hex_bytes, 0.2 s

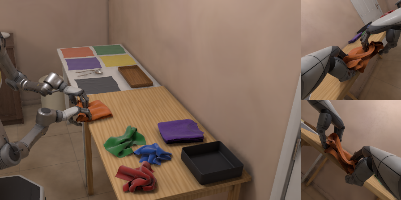R -334 964 1669, 53 78 33, 66 -63 41, 42, tips 15 26 133, 25 82 135, 7 86 135, -12 84 131. L -361 946 1789, 39 91 -9, -89 40 21, 6, tips 17 -42 133, 25 -63 135, 6 -64 135, -12 -60 132. Base. Camera 1747, 2 44 90, 100 -4 0

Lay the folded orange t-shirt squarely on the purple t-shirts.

80681F81273B7DD829D118168917E97F47927FF8007B07FC8017B6801800800800800800800FFF800800800800800800800800800800800800800800800
